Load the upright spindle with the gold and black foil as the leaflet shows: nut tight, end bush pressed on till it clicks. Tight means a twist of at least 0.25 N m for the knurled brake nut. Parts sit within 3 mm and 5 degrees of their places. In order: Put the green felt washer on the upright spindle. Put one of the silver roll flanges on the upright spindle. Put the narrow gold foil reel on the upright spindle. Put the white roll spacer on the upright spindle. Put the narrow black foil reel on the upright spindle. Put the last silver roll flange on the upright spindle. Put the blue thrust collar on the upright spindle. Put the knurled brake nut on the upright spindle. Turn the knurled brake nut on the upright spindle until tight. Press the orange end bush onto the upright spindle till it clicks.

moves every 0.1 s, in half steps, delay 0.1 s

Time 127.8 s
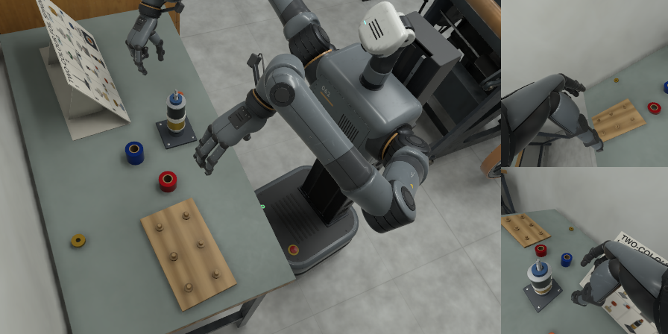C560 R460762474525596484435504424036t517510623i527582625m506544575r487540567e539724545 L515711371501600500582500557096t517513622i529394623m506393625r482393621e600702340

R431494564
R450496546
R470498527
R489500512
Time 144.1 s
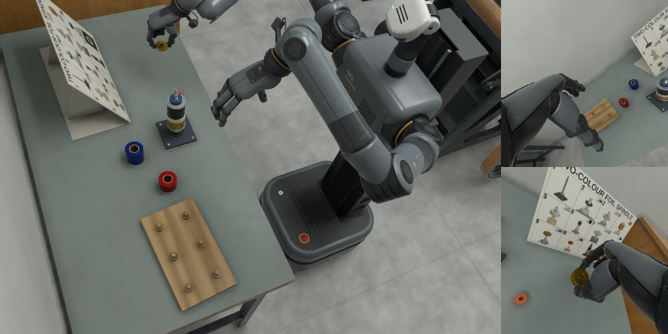C560 R462779512500600500400500491018t517523624i526569625m506545563r486542556e564718562 L523711402501600499590500543096t517513622i529394623m506393625r482393621e602702357

R505444483500480500500
R507458477500470500500
R507476471500464500500
R507486468500464500500
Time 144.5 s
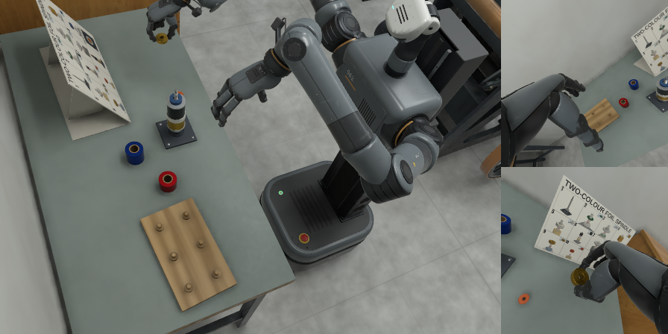C560 R463769509500600500403500477018t517523624i526569625m506545563r486542556e565717562 L523711402501600499590500543096t517513622i529394623m506393625r482393621e602702357

R507486468500464500500
R507486468500462500500
R507486468498462501500
R509488470498462501500
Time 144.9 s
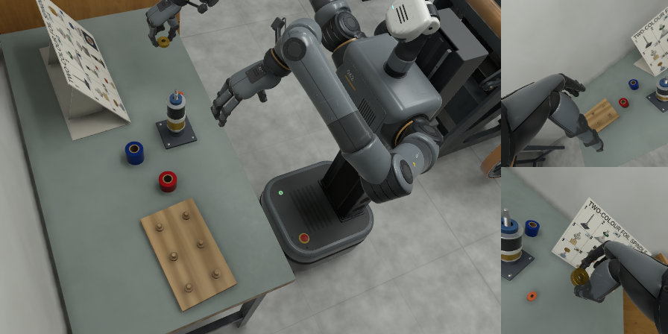C560 R465766503501600500411501455018t517523624i526569625m506545563r486542556e563716561 L523711402501600499590500543096t517513622i529394623m506393625r482393621e602702357

R509488470500462500500
R507486468500462500500
R507488468500462500500
R507488468500462500500
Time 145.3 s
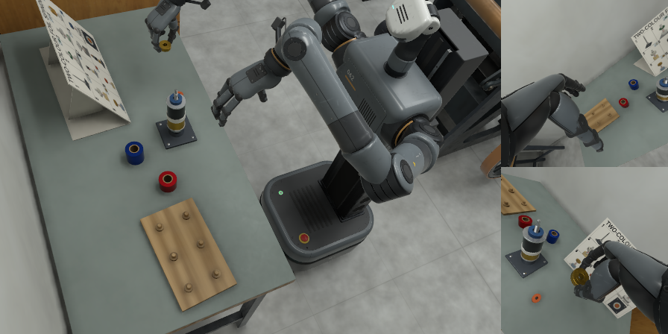C560 R466763495500600500430500429018t517523624i526569625m506545563r486542556e560714558 L523711402501600499590500543096t517513622i529394623m506393625r482393621e602702357

R509488470500462500500
R509486470500462500500
R507486468500462500500e476488473
R507488468500464500500e476484471
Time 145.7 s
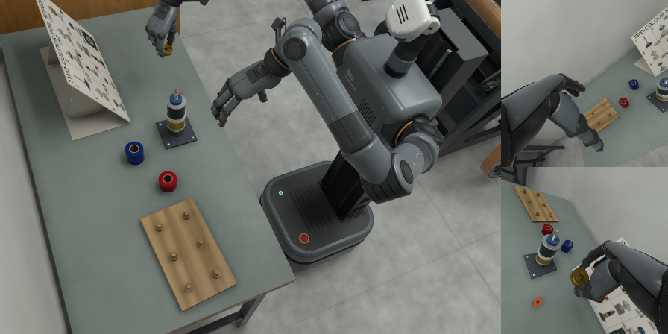C560 R468761488500600500453500412018t517523624i526569625m506545563r486542556e555713554 L523711402501600499590500543096t517513622i529394623m506393625r482393621e602702357

R507488468500464500500e474490472
R509488470500462500500
R509490470500462500500
R507490468500462500500
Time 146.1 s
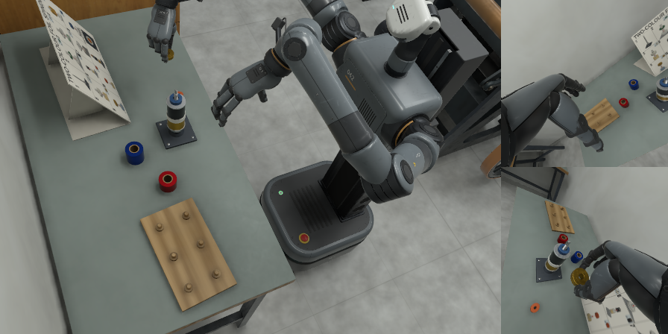C560 R470759481500600500480500402018t517523624i526569625m506545563r486542556e550711548 L523711402501600499590500543096t517513622i529394623m506393625r482393621e602702357

R508490465500462500500
R509490464500462500500
R509492464500464500500
R509494464500464500500
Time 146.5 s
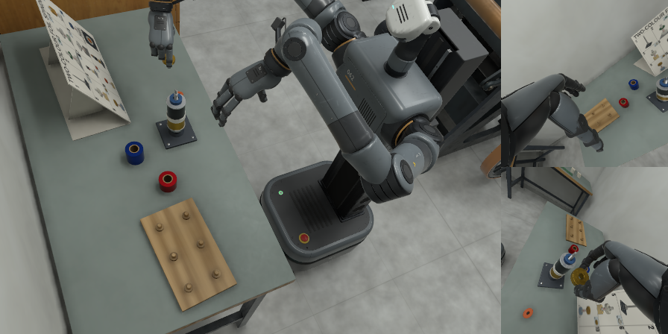C560 R471757474500600500508500400018t517523624i526569625m506545563r486542556e543711540 L523711402501600499590500543096t517513622i529394623m506393625r482393621e602702357

R509496464500462500500e474498452
R510498461500462500500e474498449
R510498458500462500500e475502448
R510502458500462500500
